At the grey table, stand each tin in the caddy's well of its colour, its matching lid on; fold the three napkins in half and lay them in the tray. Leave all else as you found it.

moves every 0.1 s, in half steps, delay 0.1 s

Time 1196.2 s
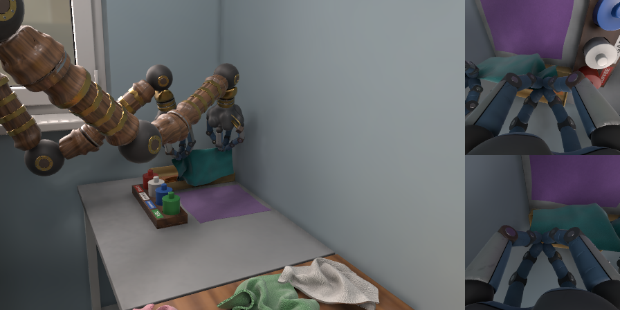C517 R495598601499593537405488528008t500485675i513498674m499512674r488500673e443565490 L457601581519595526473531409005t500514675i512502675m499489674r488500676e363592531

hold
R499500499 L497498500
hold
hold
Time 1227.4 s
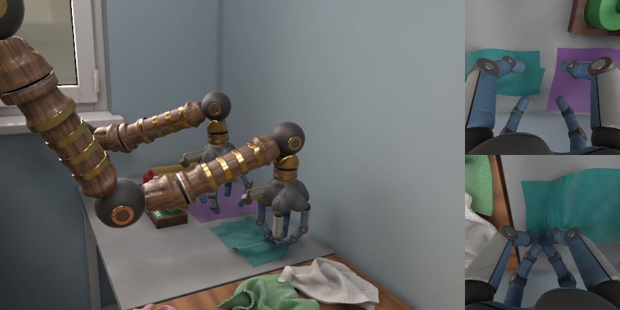C517 R536629486502600505530495595008t500485675i513498674m499512674r488500673e440589451 L496618523508600505403507525091t500556679i556500679m500445679r445500679e389576528

L505516459500498500500t500495500i495500500m500505500r505500500
L505516465t500495500i495500500m500505500r505500500
L502510473t500495500i495500500m500505500r505500500
L499506482499498499500t500495500i495500500m500505500r505500500
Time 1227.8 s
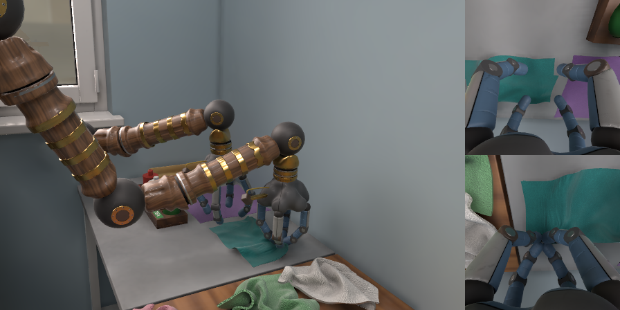C517 R536629486502600505530495595008t500485675i513498674m499512674r488500673e440589451 L498622514508600505403506524076t500548679i549500679m500452679r452500679e391575524

Lt500497499i495500499m500504499r505500499
Lt500494498i490500497m500509497r510500497
Lt500499500i499500500m500501500r501500500
Lt500501501r498500501
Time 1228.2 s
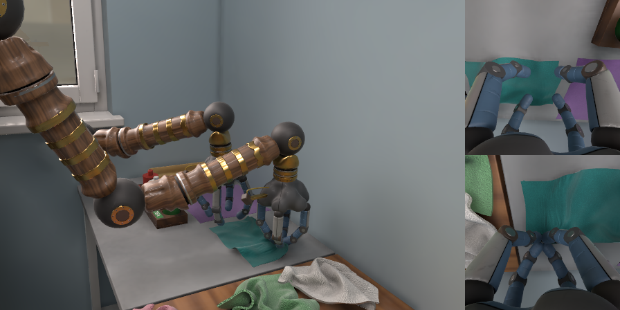C517 R536629486502600505530495595008t500485675i513498674m499512674r488500673e440589451 L498623513508600505403507523065t500543678i542500678m500458678r459500678e391575523

Lt500501501i502500501m500498501r497500501
L497502500t500498499i497500499m500503499r504500499
L499506499501502499500t500498500i499500500m500501500r502500500
L497508497503504494500t500499500i499500500r501500500
L494512497503502494500t500496499i495500499m500505499r504500499
